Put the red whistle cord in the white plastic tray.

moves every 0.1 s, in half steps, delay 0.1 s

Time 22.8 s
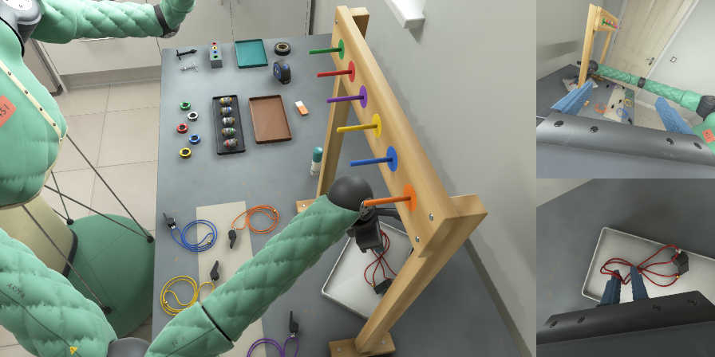C552 R564698355546589499499500400018e439667278 L471598458518515403404482479110e401682572

R465406500500500500540
R462410499500500500529
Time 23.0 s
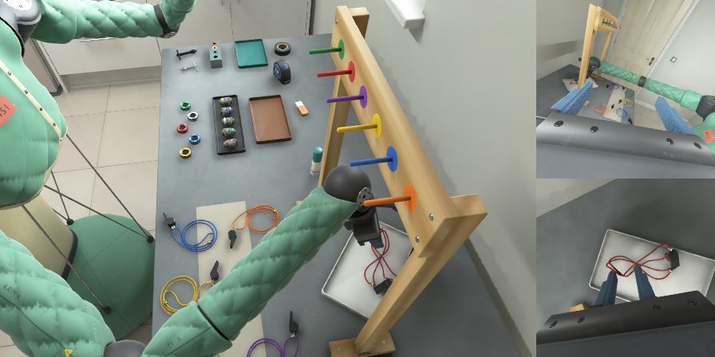C552 R561690355546589499499500400041e439664277 L470598458518515403404482479110e401682572

R465428500501500502521
R476450499
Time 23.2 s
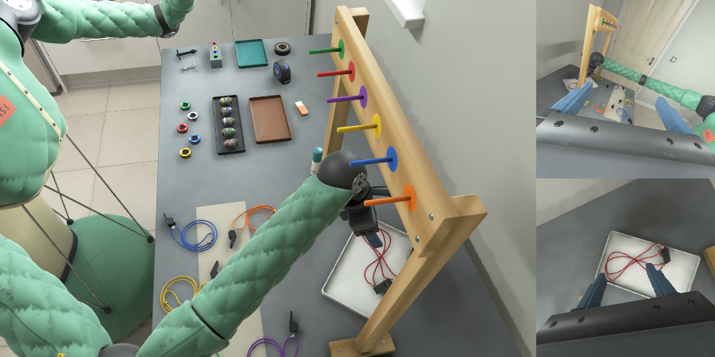C552 R557681355546589499499500400070e439661274 L470598458518515403404482479110e401682572

R487470499
R493488499
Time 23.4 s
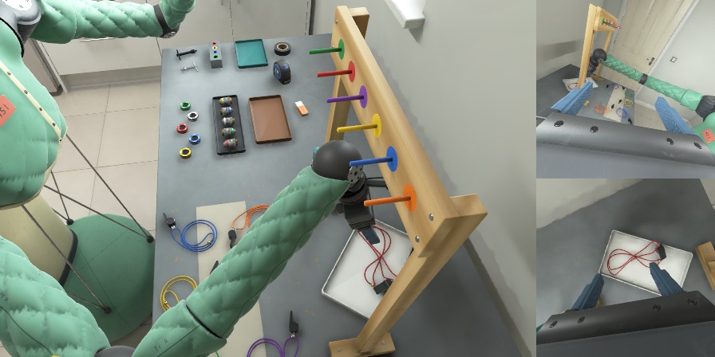C552 R554675355546589499499500400080e439659273 L470598458518515403404482479110e401682572

R495494498
hold
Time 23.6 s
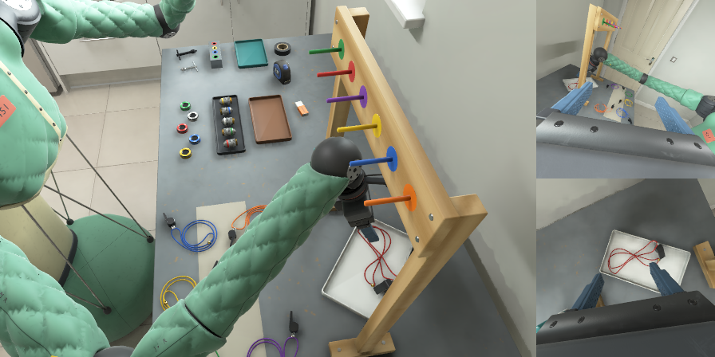C552 R554674355545589499499500400080e439658273 L470598458518515403404482479110e401682572

hold
hold
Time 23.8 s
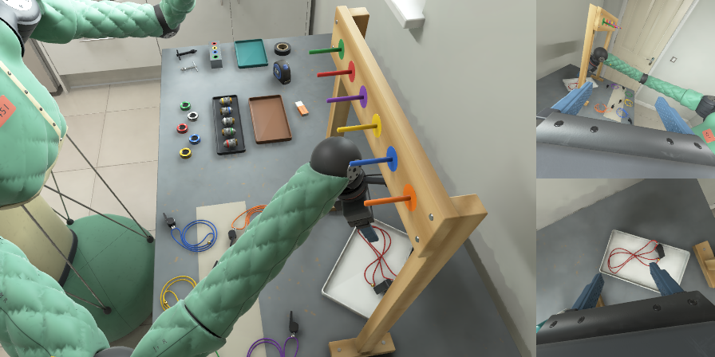C552 R554674355545589499499500400080e439658273 L471598458518515403404482479110e401682572

hold
hold
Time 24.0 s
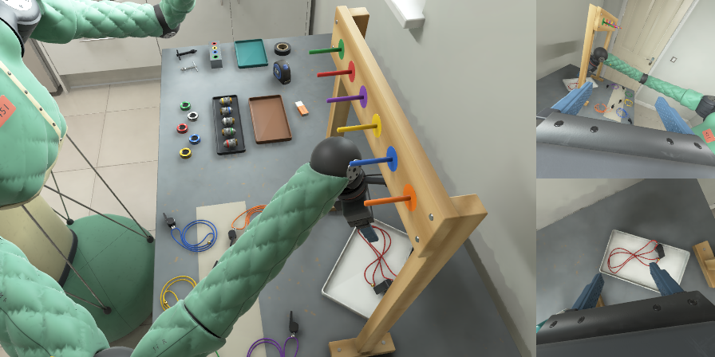C552 R554674355545589499499500400080e439658273 L470598458518515403404482479110e401682572

hold
hold
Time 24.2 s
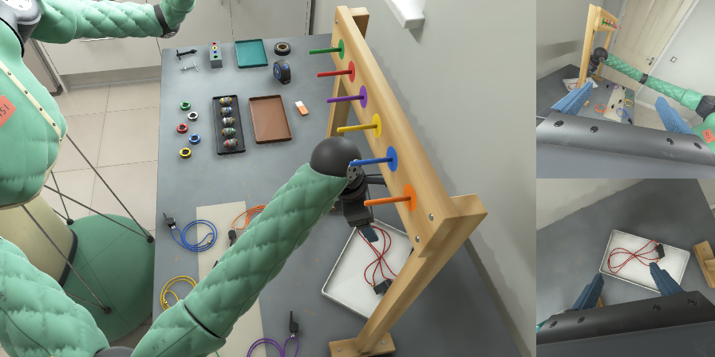C552 R554674355545589499499500400080e439658273 L470598458518515403404482479110e401682572

hold
hold
